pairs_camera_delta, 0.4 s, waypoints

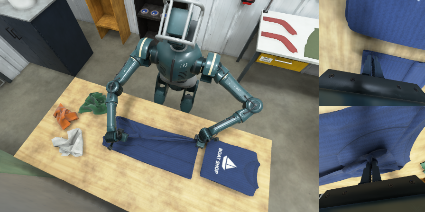R -245 202 1108, 14 12 98, -95 -27 17, 5. L 273 260 1099, 1 46 89, -36 83 -43, 5. Base. Camera 1936, -3 -47 -88

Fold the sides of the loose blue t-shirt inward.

R: position x=+18 y=-38 z=-15 rotation rx=-2.6 ry=-0.9 rz=-3.7 grip=+1 | L: position x=+1 y=-6 z=-1 rotation rx=-0.2 ry=+0.4 rz=-0.2 grip=-5 | base forward=+0 left=+0 turn_left=+0.0
